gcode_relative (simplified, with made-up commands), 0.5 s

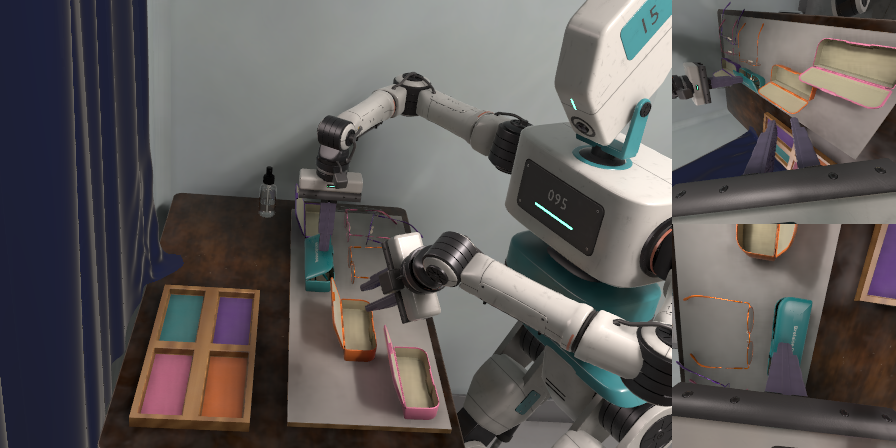R 381 -398 83, 0 0 -100, 91 -41 0, 0. L 474 -38 202, 0 -71 -70, 0 70 -71, 24. Base. Camera 1082 894 940, -43 -76 -48, -89 44 10

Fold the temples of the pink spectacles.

T1 G91 G1 X-9.4 Y4.0 Z-20.7
